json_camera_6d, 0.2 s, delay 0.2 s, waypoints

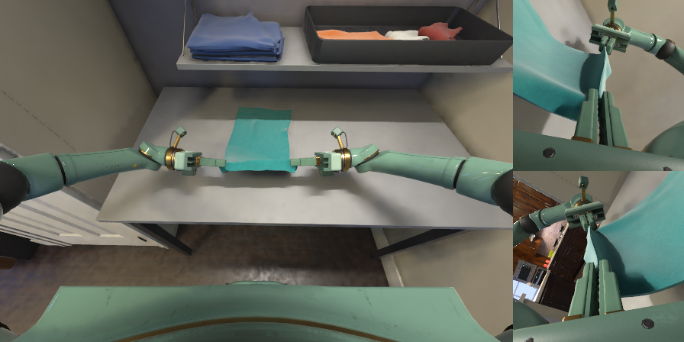R 114 -26 562, -99 5 10, 9 -15 98, 5. L -105 -23 561, 99 10 7, 6 14 -99, 5. Base. Head 0 56. Camera 563, 0 -56 -83
{"right": {"position": [0.114, -0.026, 0.562], "rotation": [-0.065, -0.987, -0.147, 0.088, -0.152, 0.984], "gripper": 0.005}, "left": {"position": [-0.105, -0.023, 0.561], "rotation": [0.106, -0.986, -0.131, 0.057, 0.138, -0.989], "gripper": 0.005}, "base": [0.000, 0.000, 0.000], "head": [0.002, 0.979]}

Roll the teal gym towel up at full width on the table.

{"right": {"position": [0.115, -0.028, 0.560], "rotation": [-0.018, -0.999, 0.035, 0.079, 0.034, 0.996], "gripper": 0.000}, "left": {"position": [-0.106, -0.025, 0.559], "rotation": [0.072, -0.997, 0.039, 0.052, -0.035, -0.998], "gripper": 0.000}, "base": [0.000, 0.000, 0.001], "head": [0.004, 0.979]}
